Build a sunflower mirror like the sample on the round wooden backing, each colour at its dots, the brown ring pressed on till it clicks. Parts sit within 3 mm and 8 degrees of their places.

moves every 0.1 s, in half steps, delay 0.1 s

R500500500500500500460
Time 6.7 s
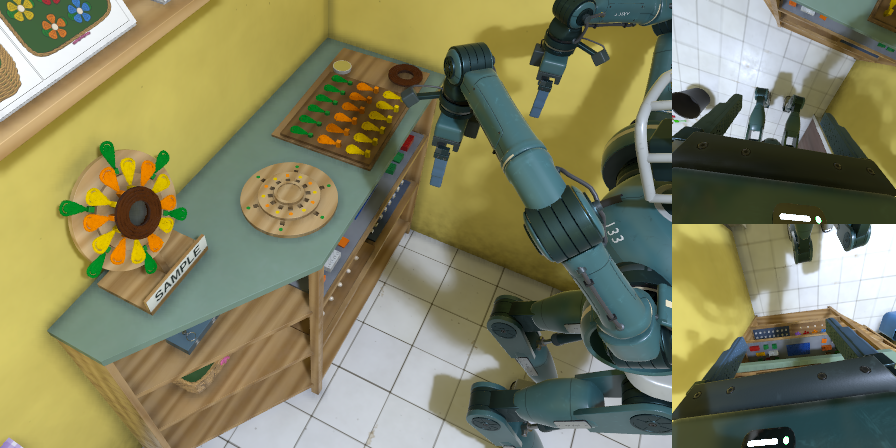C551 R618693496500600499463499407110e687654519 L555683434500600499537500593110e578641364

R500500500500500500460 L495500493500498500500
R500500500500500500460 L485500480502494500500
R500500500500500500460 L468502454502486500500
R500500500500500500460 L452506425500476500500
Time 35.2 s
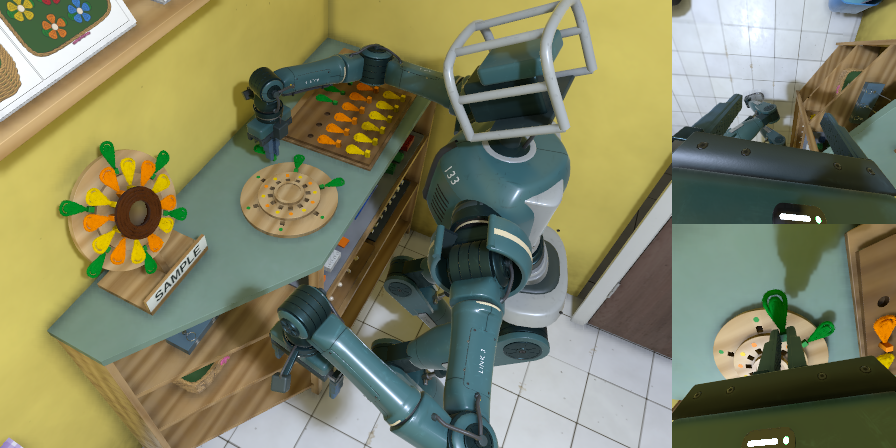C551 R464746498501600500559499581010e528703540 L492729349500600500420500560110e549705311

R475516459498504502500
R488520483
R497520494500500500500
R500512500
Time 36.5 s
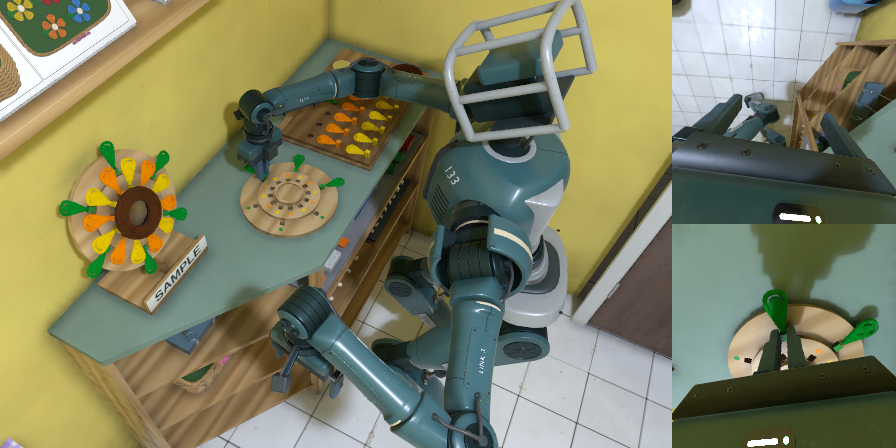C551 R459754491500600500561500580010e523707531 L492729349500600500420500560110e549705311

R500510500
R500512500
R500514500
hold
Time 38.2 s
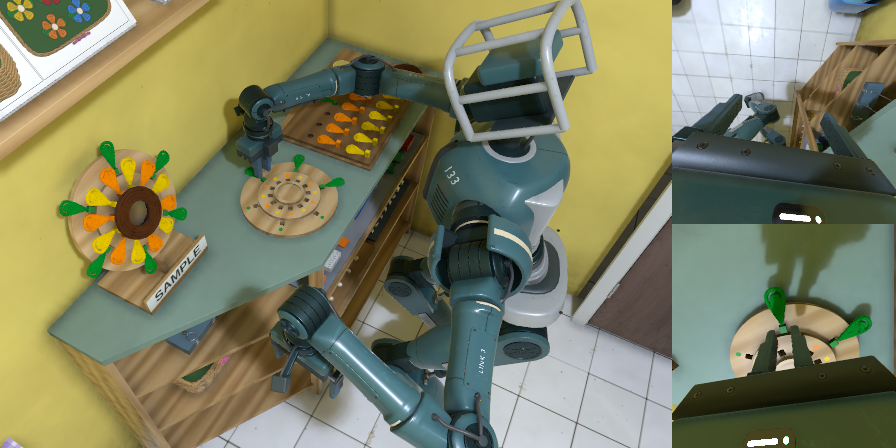C551 R460750492500600500561500579020e523705531 L492729349500600500420500560110e549705311

R539486570500494500500
R551492586500494500500
R556498594500492498500
R557500596500492498500
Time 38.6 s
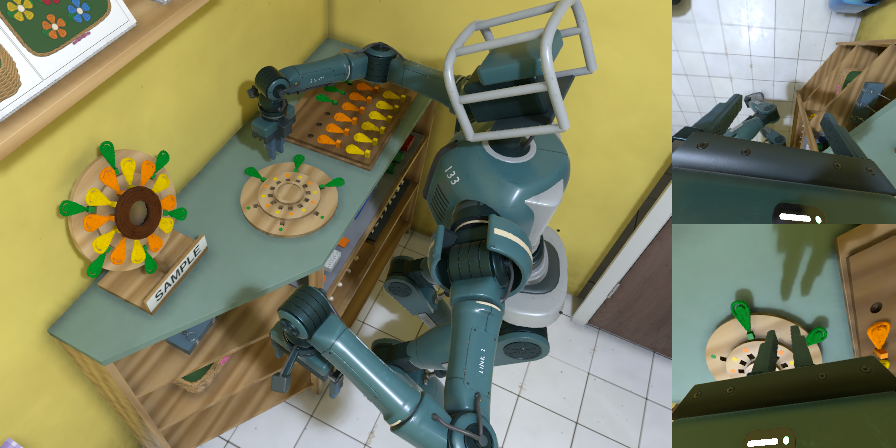C551 R470747509500600500557500582020e534705548 L492729349500600500420500560110e549705311

R557500596500492500500
R556500594500492500500
R557500596500492498500
R554500594502492498500
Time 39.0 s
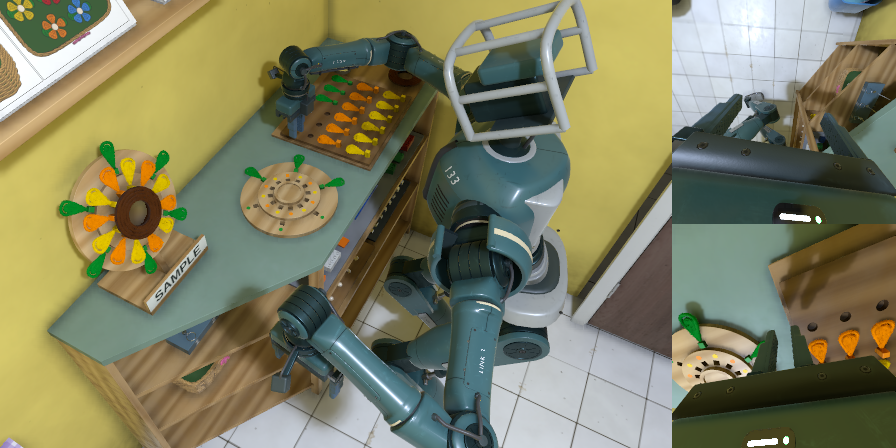C551 R481747527499600500552500585020e546705559 L492729349500600500420500560110e549705311

R555500596502492500500
R555500596500492500500
R557500596500494500500
R556500594500494500500
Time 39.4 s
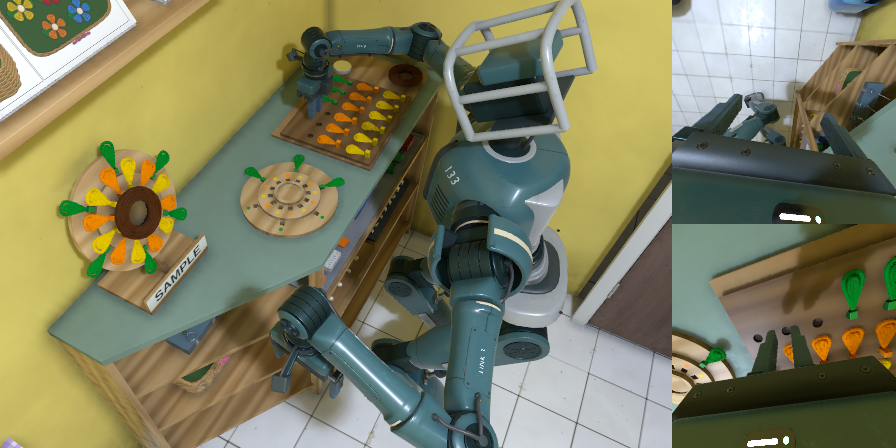C551 R492747547500600500547500588020e562705569 L492729349500600500420500560110e549705311

R554498594502492500500
R546502579502492498500
R531512554
R516516530500498500500
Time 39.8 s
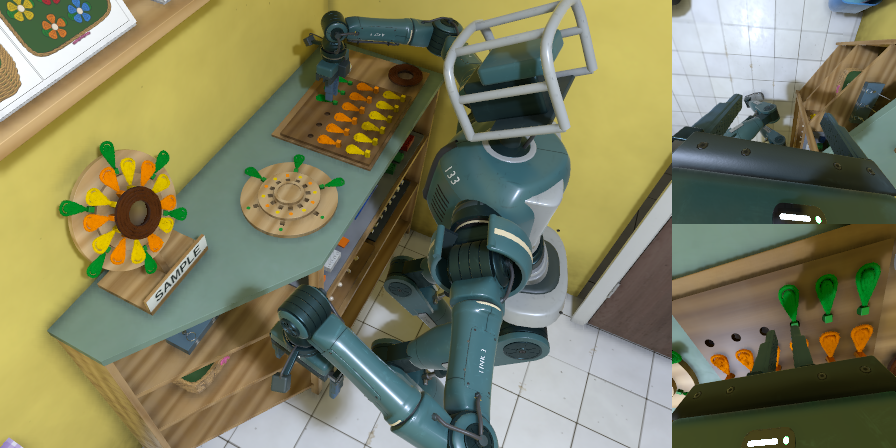C551 R504748566500600500543500590020e578704574 L492729349500600500420500560110e549705311

R505516511
R502510502
hold
hold
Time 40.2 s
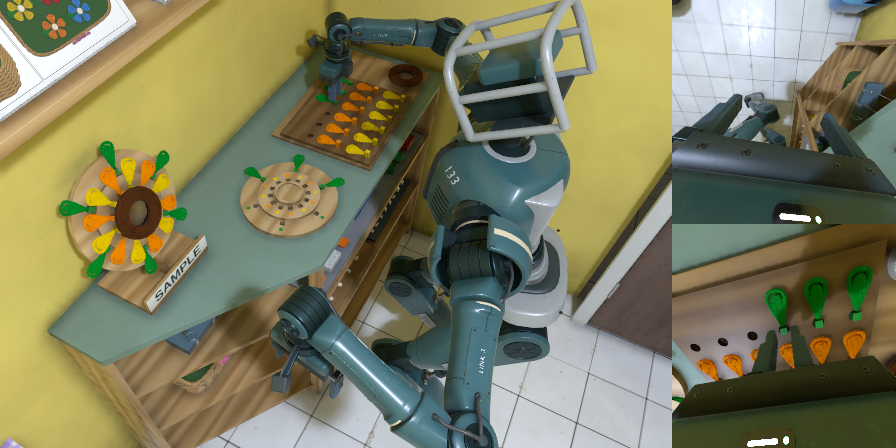C551 R505751567500600500542500591020e580705574 L492729349500600500420500560110e549705311

hold
R500512498
R500522498
R500524500
R500516500
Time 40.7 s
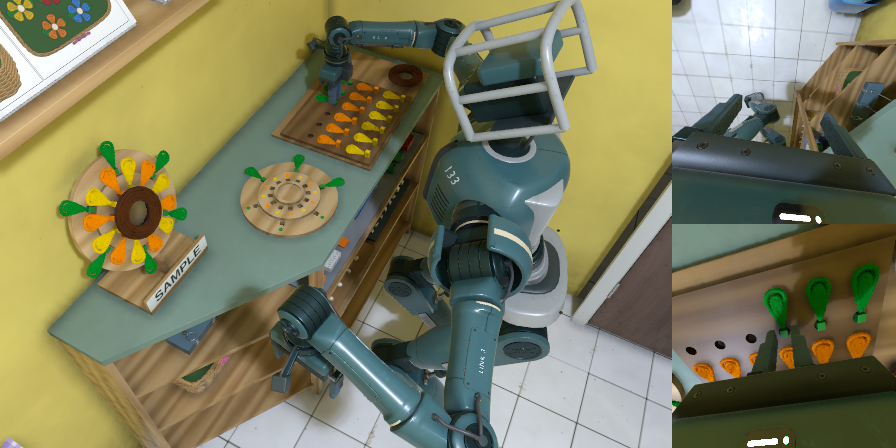C551 R505754567500600500542500591020e580706574 L492729349500600500420500560110e549705311

R500510500
hold
R498502500
R498500500500500500480
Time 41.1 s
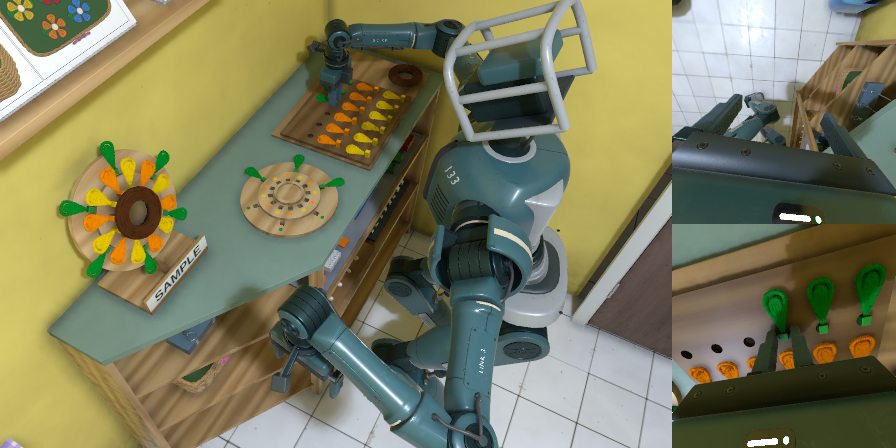C551 R505755567500600500542500591020e580706574 L492729349500600500420500560110e549705311

R500500500
hold
hold
hold
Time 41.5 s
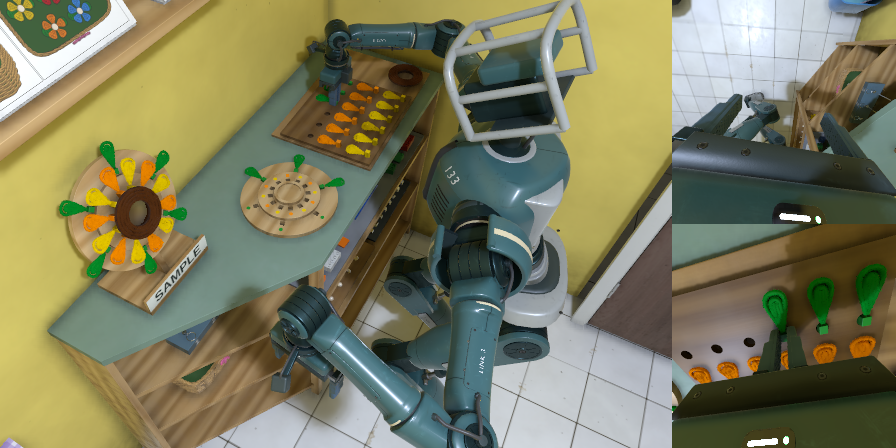C551 R505755567500600500542500591010e580706574 L492729349500600500420500560110e549705311

hold
R500482500
R500462498e496482501
R494456487500496500500
R486464472500492498500
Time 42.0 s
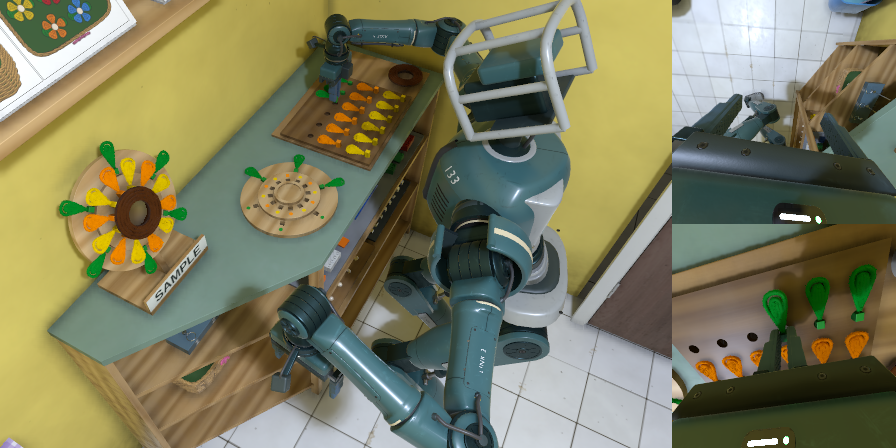C551 R504750567500600500542500591010e580704574 L492729349500600500420500560110e549705311

R471476443500484498500
R459484417500478500500
R451492397500476500500
R448498390500474500500
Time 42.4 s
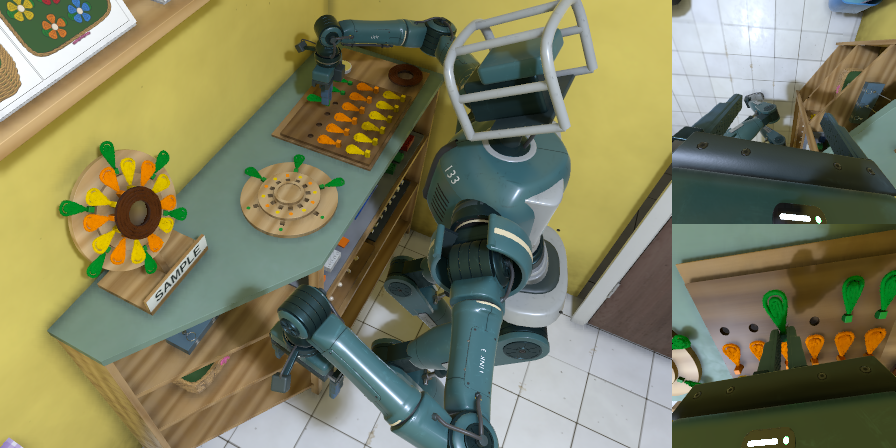C551 R496745550500600500528500596010e567704571 L492729349500600500420500560110e549705311

R445500388500474500500
R445502388500474500500
R445500388498474500500
R445500386498474500500
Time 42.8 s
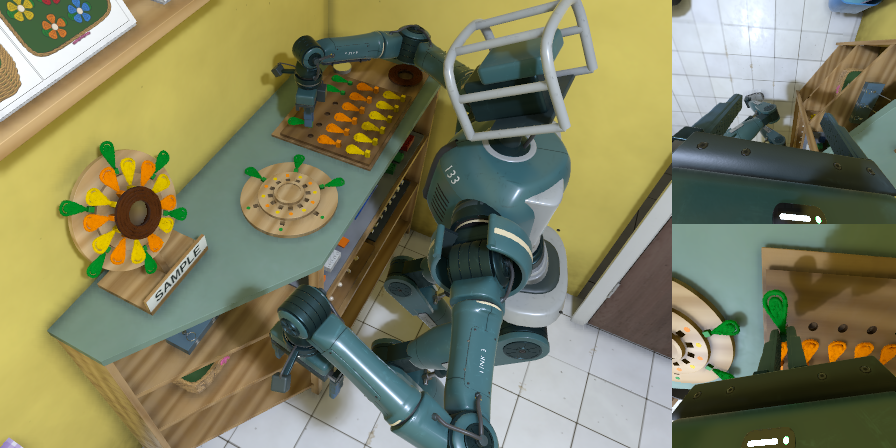C551 R484746526501600500509500600010e549705562 L492729349500600500420500560110e549705311

R445500386500474502500
R445500386500474502500
R445500388498474502500
R445500388498474500500
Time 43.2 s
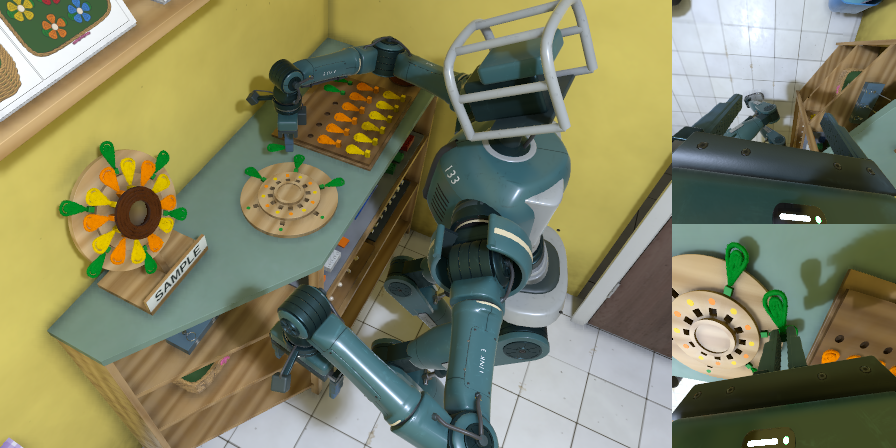C551 R474745505500600500492500600010e536705551 L492729349500600500420500560110e549705311

R445500386500474500500
R445500388500474502500
R448500394500474502500
R454502407500476502500
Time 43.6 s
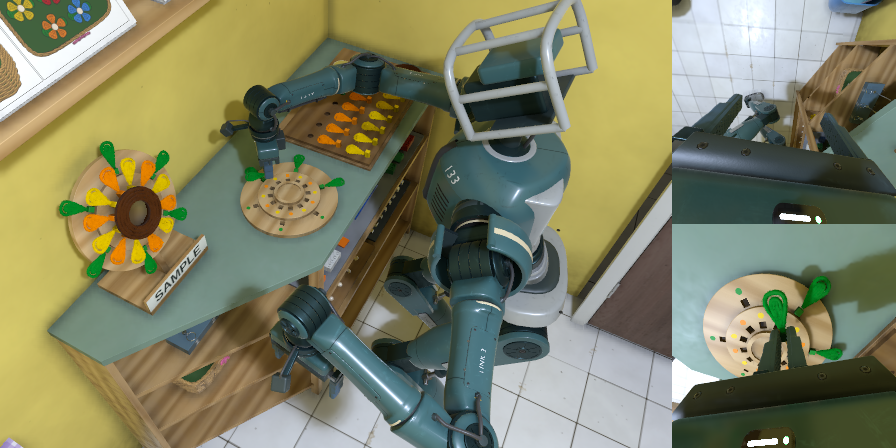C551 R461746479501600500471500596010e520702524 L492729349500600500420500560110e549705311

R467510432500482502500
R479518458500488502500
R490520481
R495518495498498500500
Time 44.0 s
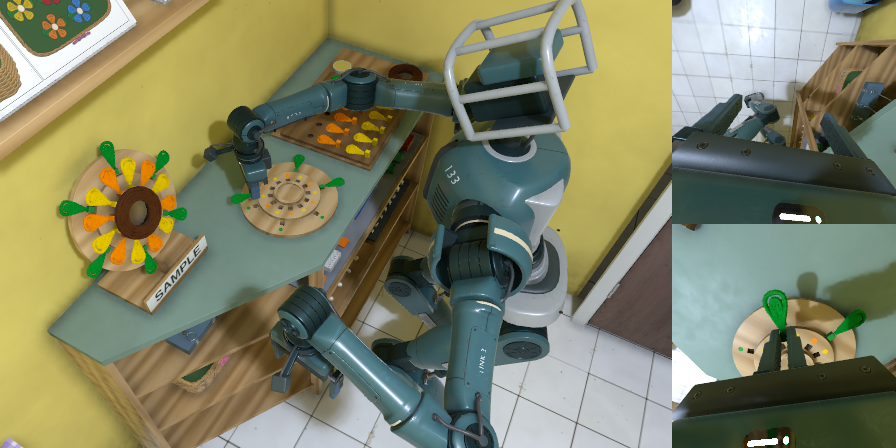C551 R456748469500600501462499593010e517702513 L492729349500600500420500560110e549705311

hold
R500504502
hold
hold
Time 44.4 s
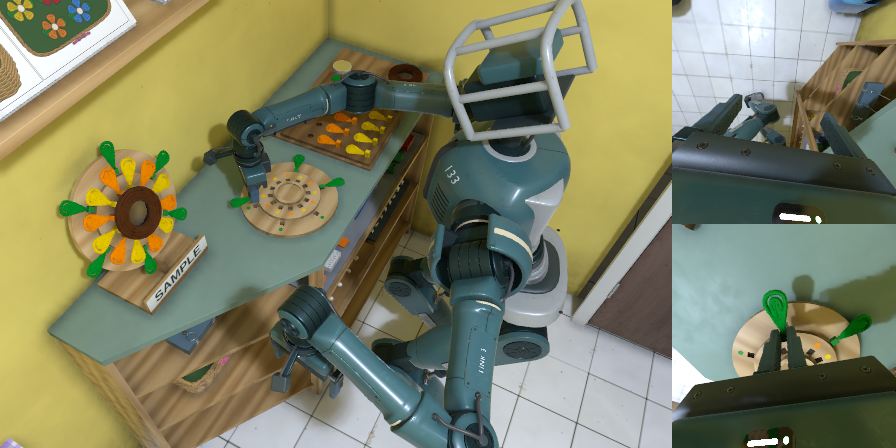C551 R456750468500600500462500592010e517703512 L492729349500600500420500560110e549705311

R498508502
R498516502
R498520500
R500518500
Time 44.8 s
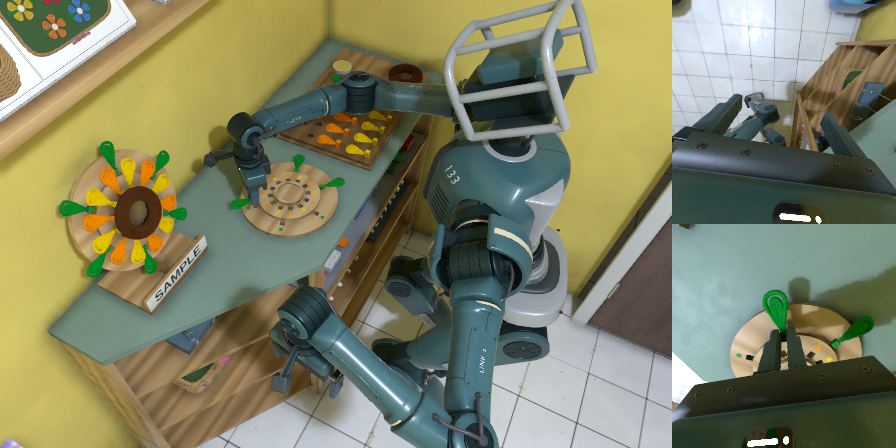C551 R456752469500600500462500592010e517704512 L492729349500600500420500560110e549705311

R500514500
R500510500
R500508500
R500510500
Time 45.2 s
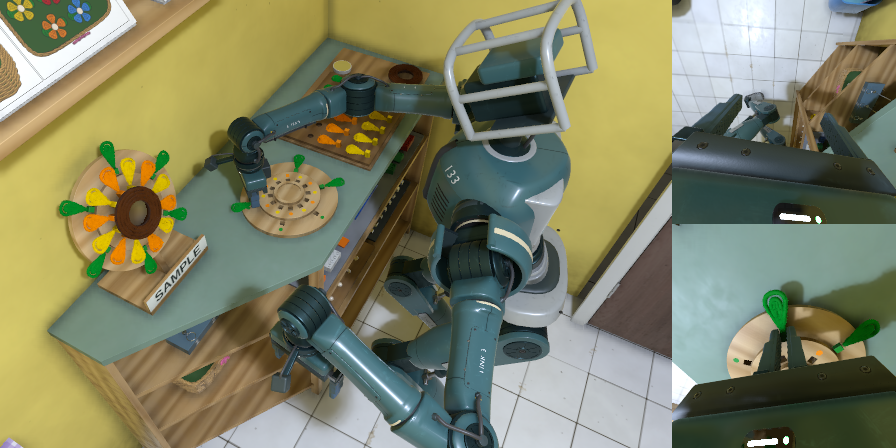C551 R456755469500600500462500592010e517705512 L492729349500600500420500560110e549705311

R500512500
R500512500
hold
R500502500
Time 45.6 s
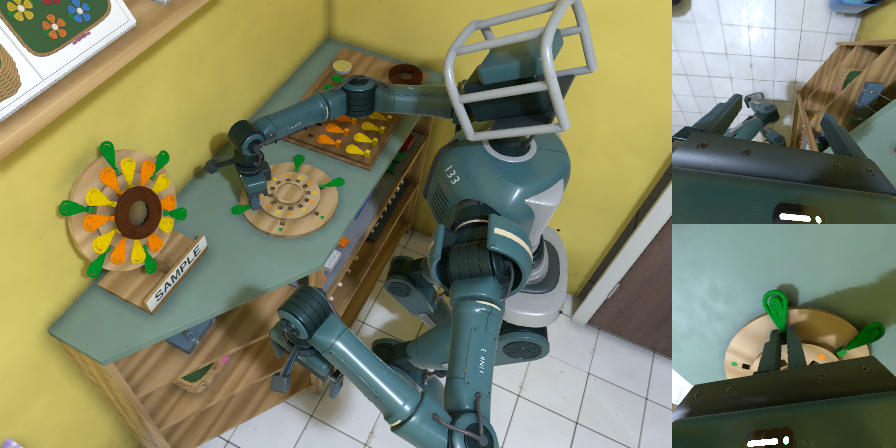C551 R456757469500600500462500592010e517706512 L492729349500600500420500560110e549705311

hold
hold
R500502500500500500510
R500502500500500500506
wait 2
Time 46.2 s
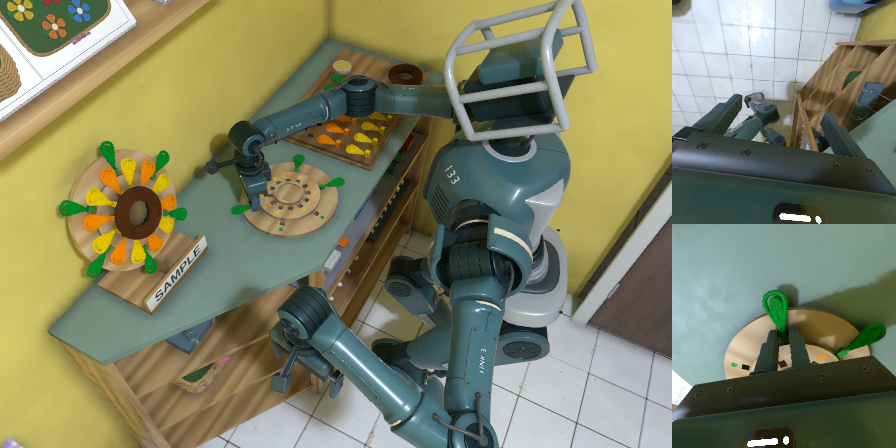C551 R456757469500600500462500592016e517706513 L492729349500600500420500560110e549705311

R500494500
R500482500
R500472500500500500504
R500468500
R505468505500502500500
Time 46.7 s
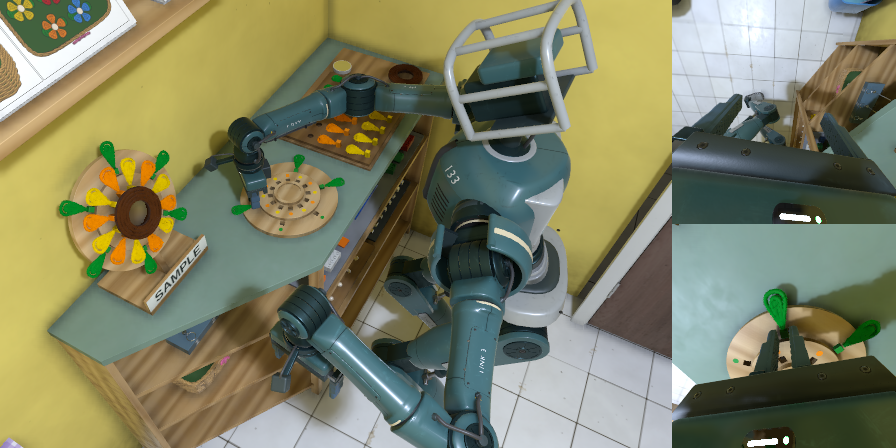C551 R456754469500600500462500592017e517705513 L492729349500600500420500560110e549705311

R510474519500506500500
R520482544500512500500
R533486572500518500500
R546492595500522500500
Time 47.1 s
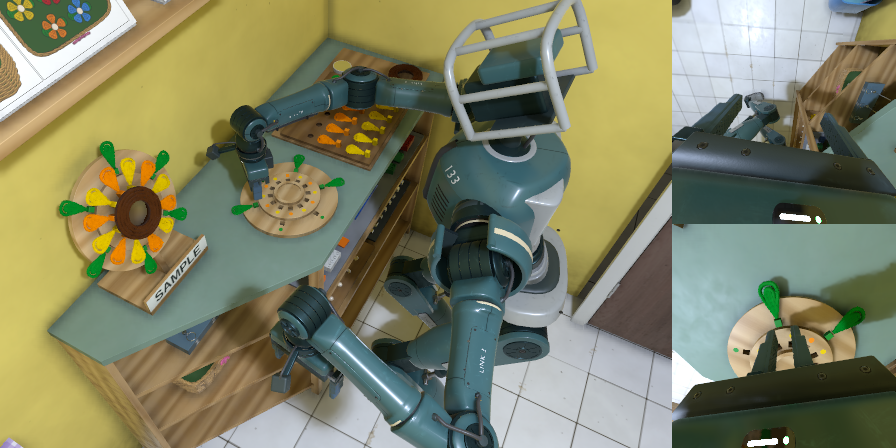C551 R459748475500600500468500595020e520703523 L492729349500600500420500560110e549705311

R552496606500522498500
R554500610500522498500
R555500614500524498500
R557500614500524498500
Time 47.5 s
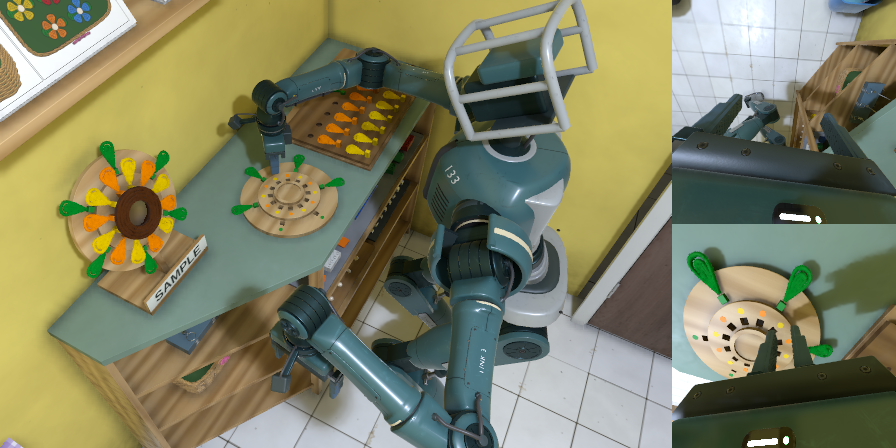C551 R470747497499600500483500599020e532705545 L492729349500600501420500560110e549705311

R555500614500522498500
R555502612500522500500
R555502612502524500500
R555500612502524498500
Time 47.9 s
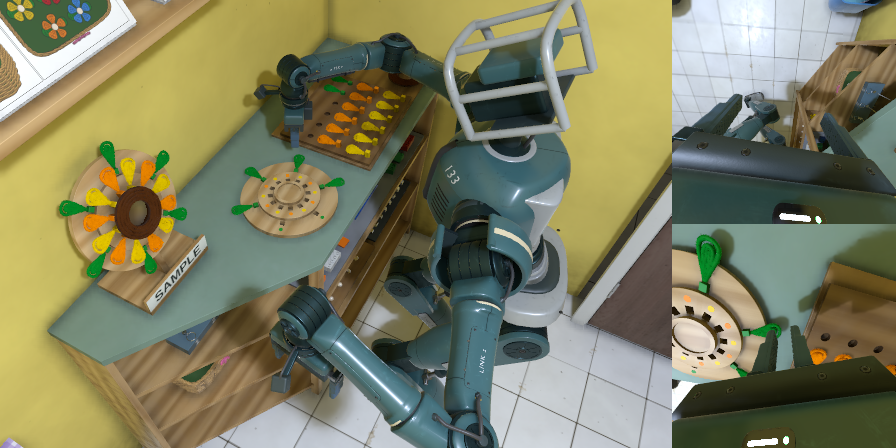C551 R480747518499600500498500600020e544705558 L492729349500600501420500560110e549705311

R553498612500522498500
R553500614500522500500
R555500612500522500500
R555500612500524500500
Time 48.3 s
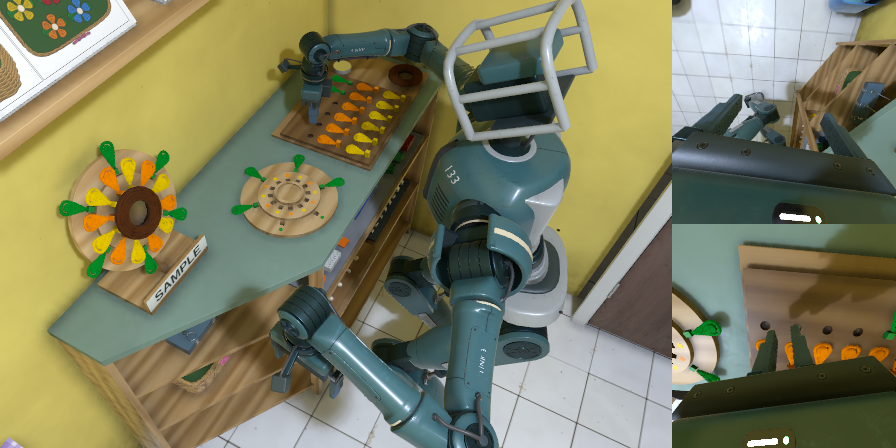C551 R492747542500600500515500599020e562705569 L492729349500600500420500560110e549705311

R555500612500524500500
R552500608502522498500
R549498603502522498500
R539502582500520500500
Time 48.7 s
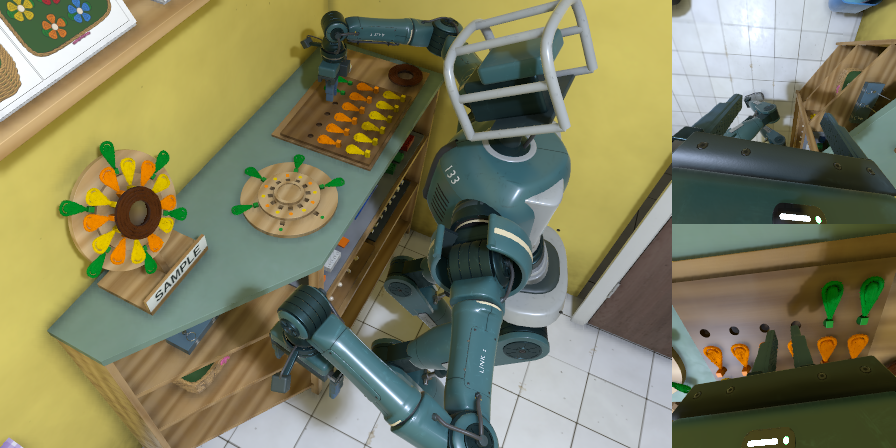C551 R504747566500600500532500595020e578704574 L492729349500600500420500560110e549705311

R527510557500514500500
R514516530502508500500
R506518513
R500512502
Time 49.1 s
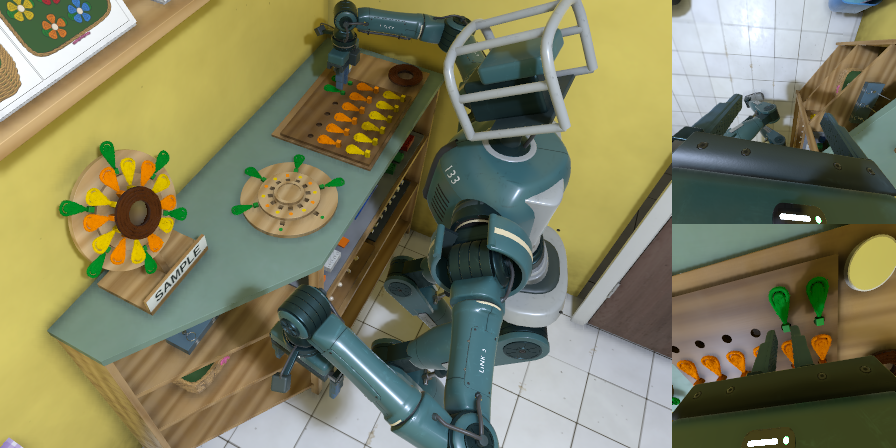C551 R510749579500600500542500591020e585704575 L492729349500600500420500560110e549705311

hold
hold
hold
R500512500
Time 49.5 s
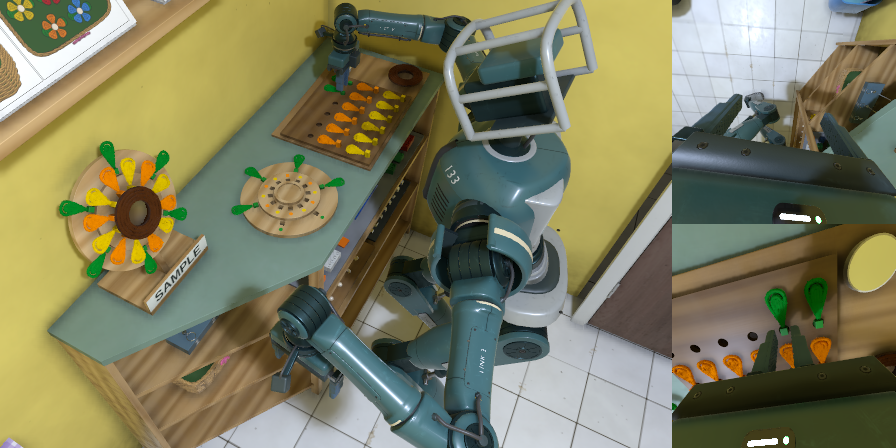C551 R510751579500600500543500591020e585704575 L492729349500600500420500560110e549705311

R502522498
R502524500
R500516500
R500510500
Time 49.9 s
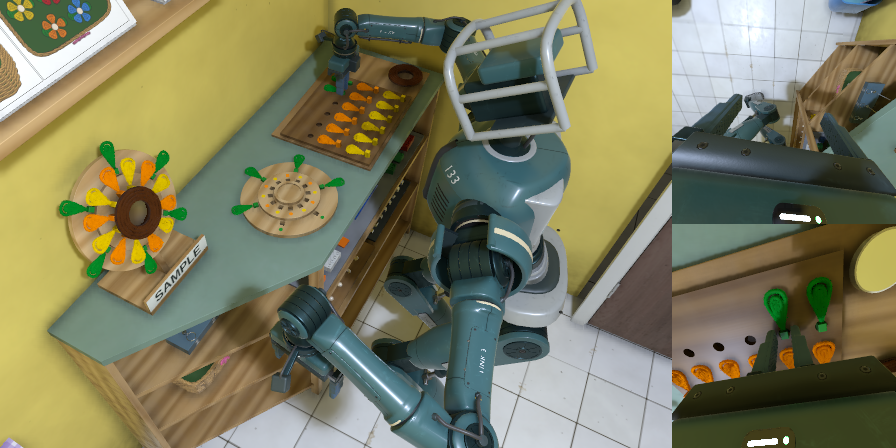C551 R510754579500600500542500591020e586705575 L492729349500600500420500560110e549705311

R500506500
hold
hold
R500500500500500500480
hold
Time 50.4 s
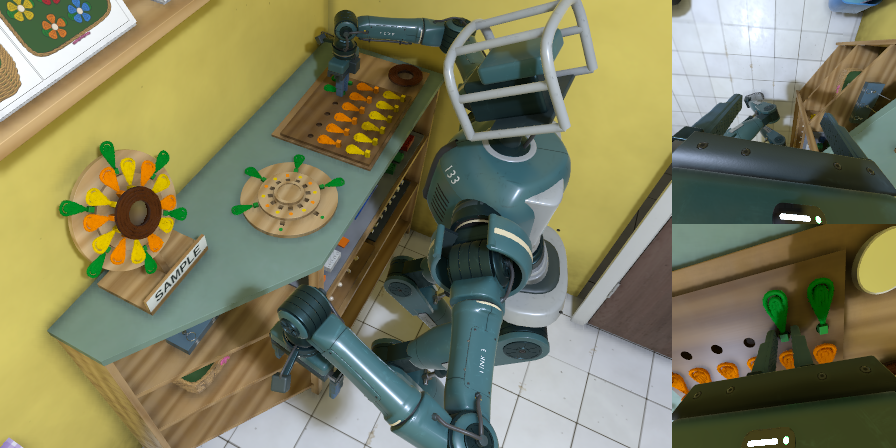C551 R510755579500600500542500591020e586705575 L492729349500600500420500560110e549705311

hold
hold
hold
hold
R500480500
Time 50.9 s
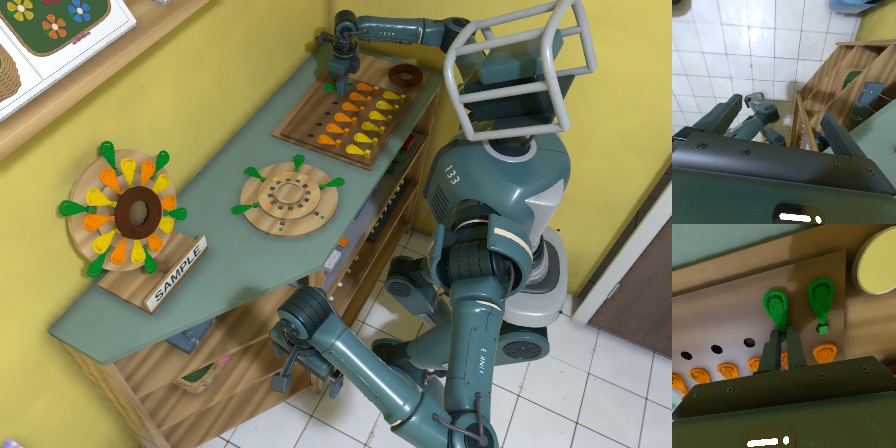C551 R510755579500600500542500591010e586705575 L492729349500600500420500560110e549705311

R500462498500498500500
R496458484500492500500e492484501
R490464467500484500500
R482472438500468500500
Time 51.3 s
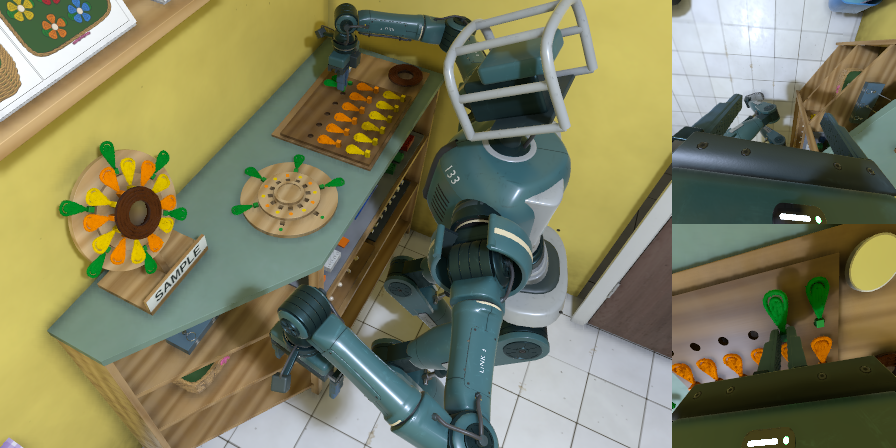C551 R510750578500600501540500592010e585703575 L492729349500600500420500560110e549705311

R474482411500454498500
R468492389500448498500
R464498376498448500500
R463500372498448500500
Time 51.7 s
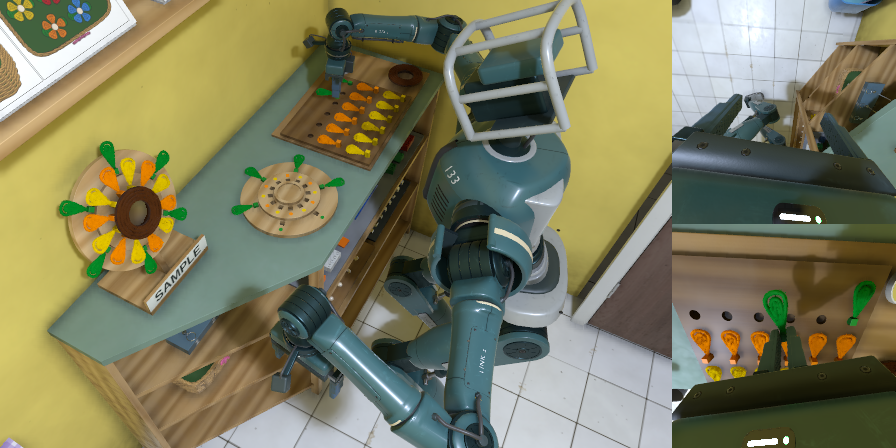C551 R504745557500600501507499600010e575703573 L492729349500600500420500560110e549705311

R463500370500448500500
R463500372500448500500
R463502372498448500500
R463502372498448500500e413500451
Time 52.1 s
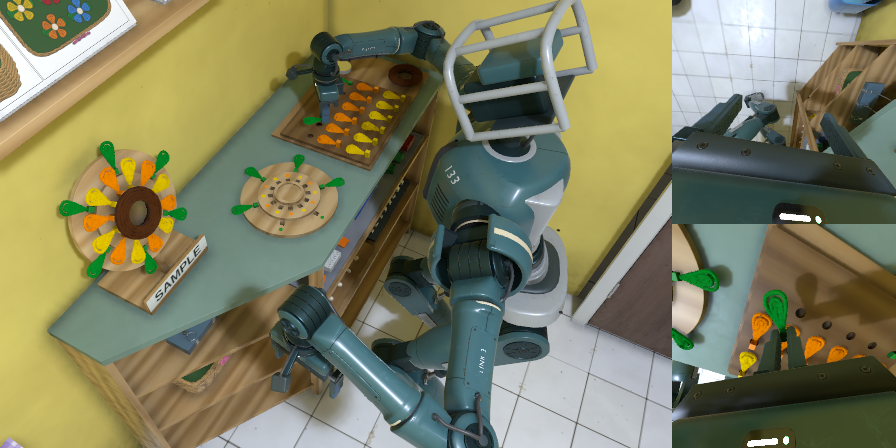C551 R497745533500600501474499596010e562705569 L492729349500600500420500560110e549705311

R463500372500448500500e414496444
R463500372500448500500
R463500372500448500500
R464498374498448500500
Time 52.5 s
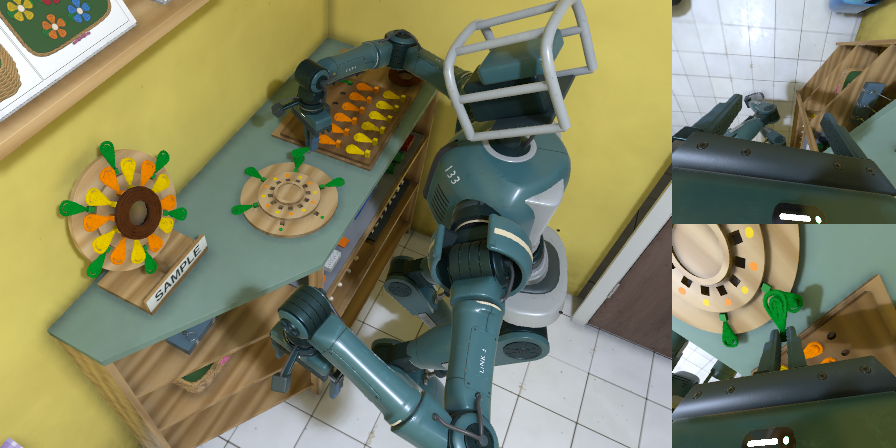C551 R489745506500600501439500579010e543705557 L492729349500600500420500560110e549705311

R464500374498448502500
R463500372498448502500
R464500374500448502500
R467500383500448500500
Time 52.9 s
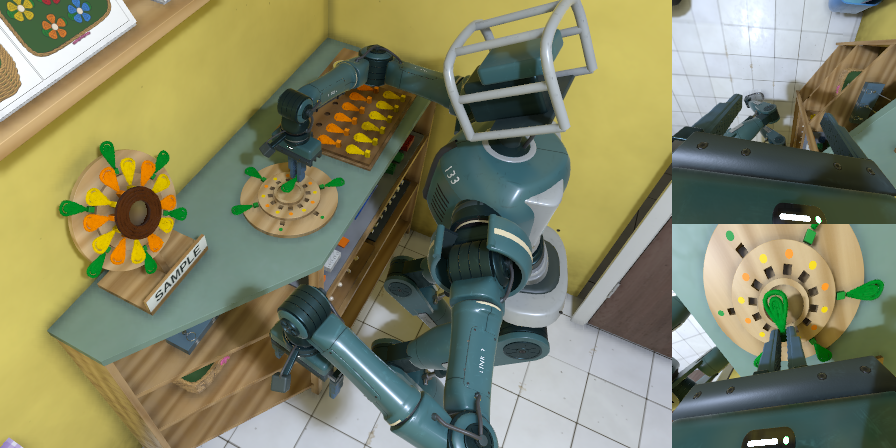C551 R480745475500600500411500546010e523703532 L492729349500600500420500560110e549705311

R471502397500450500500
R478510426498464502500
R486518455498476502500
R492520481
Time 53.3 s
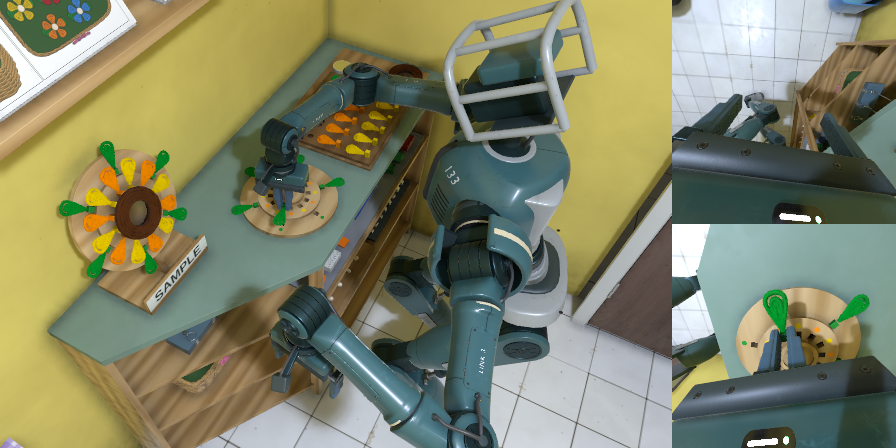C551 R475746457501600501402500518010e518702518 L492729349500600500420500560110e549705311

R495518495
hold
R500504502500500500500
hold
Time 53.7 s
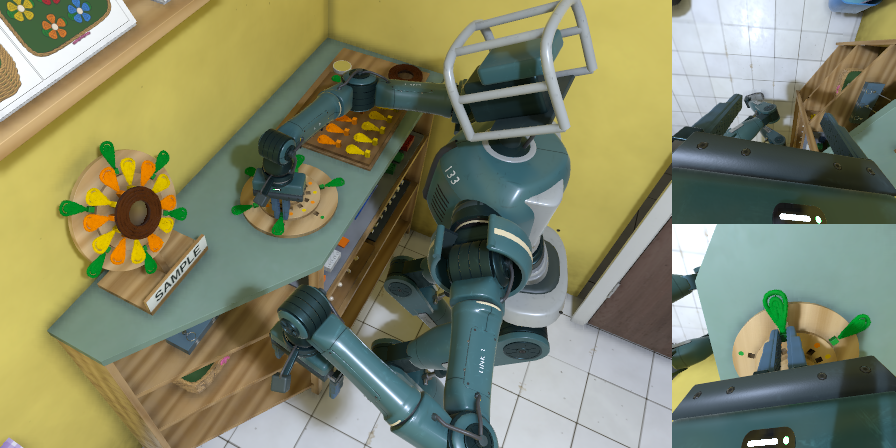C551 R474750455500600500401500514010e518704515 L492729349500600500420500560110e549705311

hold
R500508500
R498518500
R498520500
R500516500
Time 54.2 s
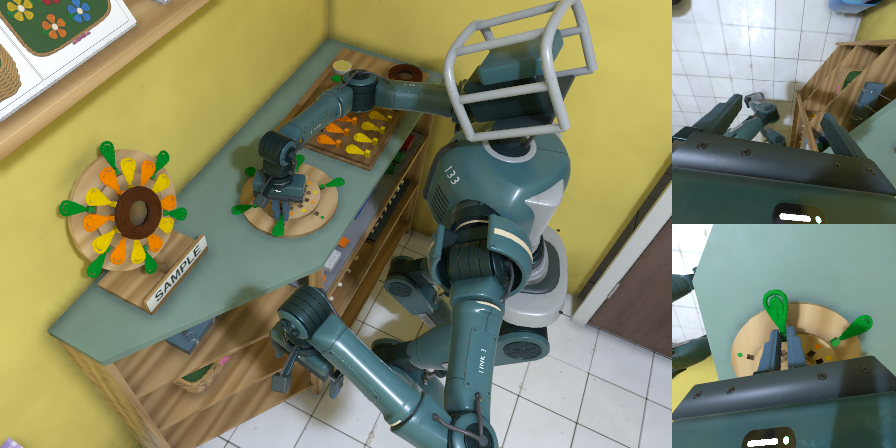C551 R474751455500600500401500513010e518705515 L492729349500600500420500560110e549705311

R500512498
R500510500
R500510500
R500510500
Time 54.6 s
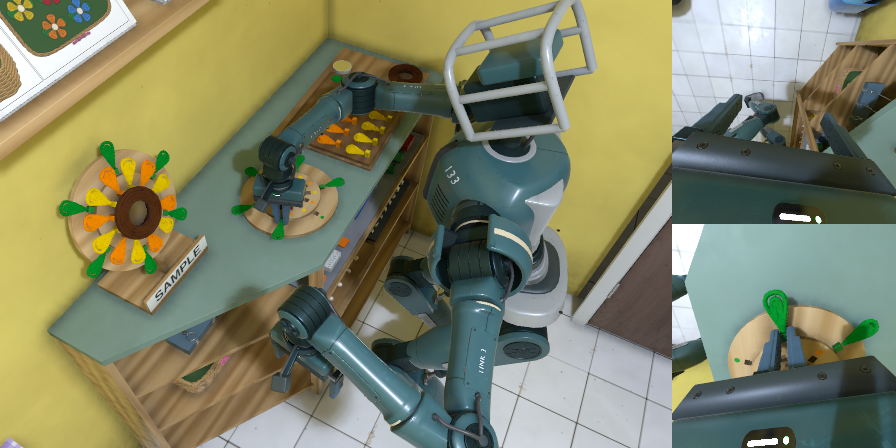C551 R474755455500600500401500513010e518706516 L492729349500600500420500560110e549705311

R500512500
R500512500
R500508500
hold
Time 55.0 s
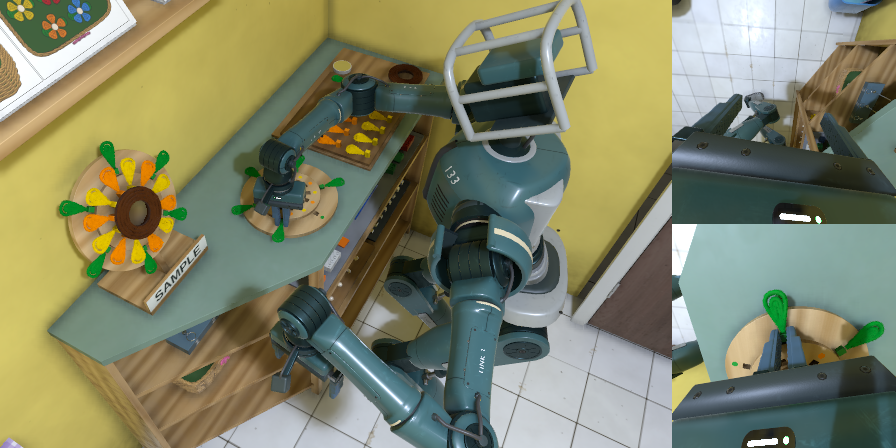C551 R474757455500600500401500513010e518707516 L492729349500600500420500560110e549705311

hold
R500502500500500500510
R500502500500500500506
hold
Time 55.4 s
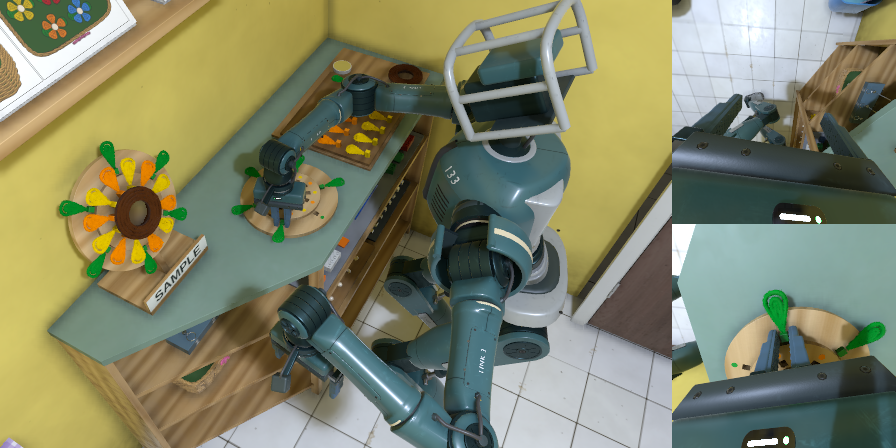C551 R474757455500600500401500513019e518708516 L492729349500600500420500560110e549705311

hold
R500492500
R500482500
R500472500500500500504
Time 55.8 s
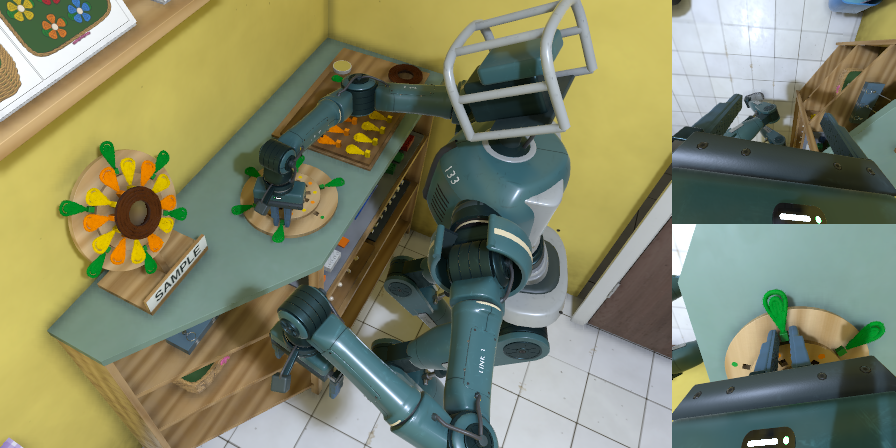C551 R474756455500600500401500513016e518707516 L492729349500600500420500560110e549705311

R500468500
R501470508500502500500
R507474519500510500500
R514482547500522500500
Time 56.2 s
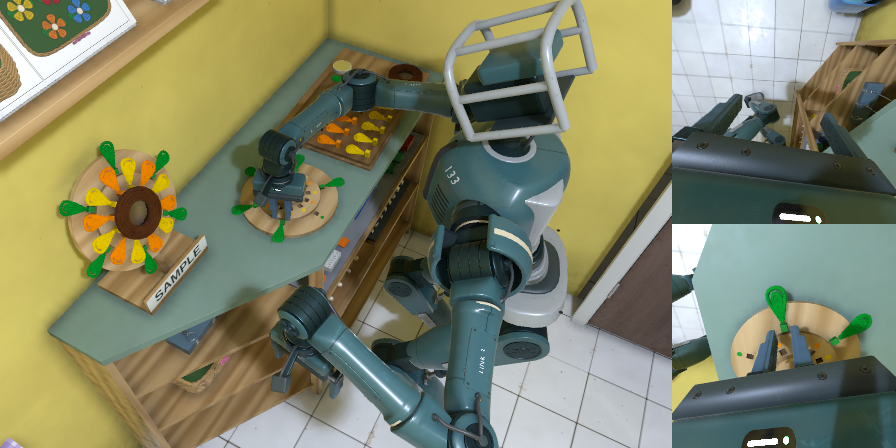C551 R474749456500600500401500516020e518704517 L492729349500600500420500560110e549705311

R524486576500536500500
R531492603500544500500
R535496618500548498500
R538500624500548498500
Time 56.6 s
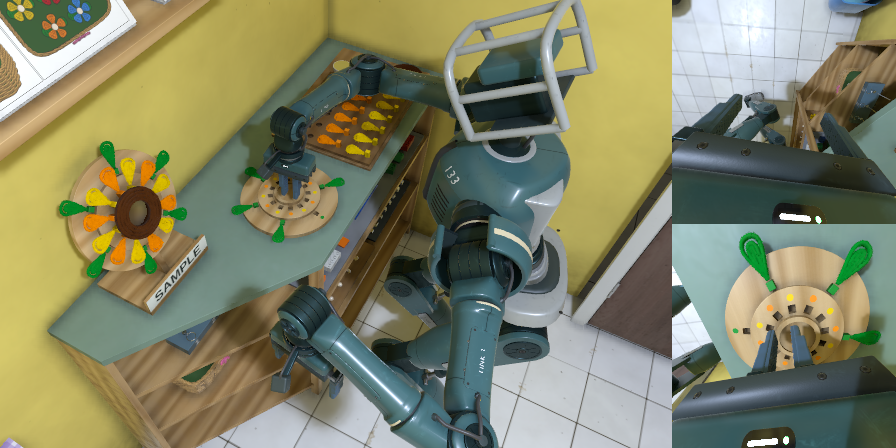C551 R479747473499600500409499540020e523704530 L492729349500600500420500560110e549705311

R538502626500548498500
R539500628500548498500
R538500626502546498500
R538500626502546500500
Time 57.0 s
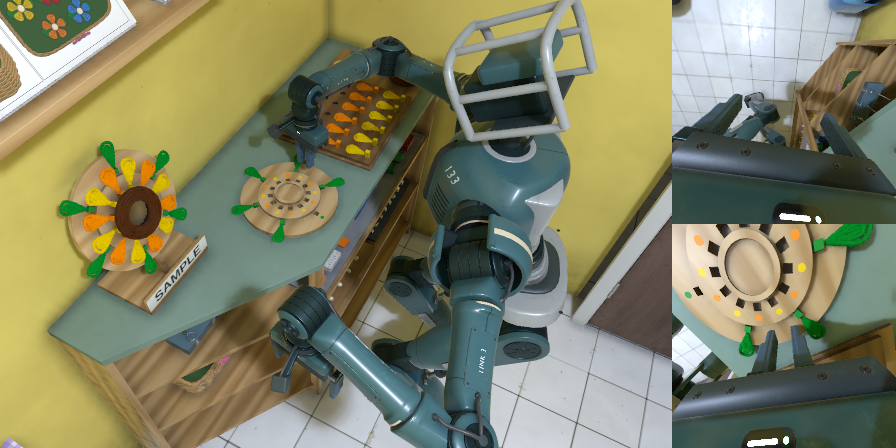C551 R487747500500600499428500570020e537705551 L492729349500600500420500560110e549705311

R539500628500548500500
R539500628500548500500
R538500626500546498500
R538500624500546498500
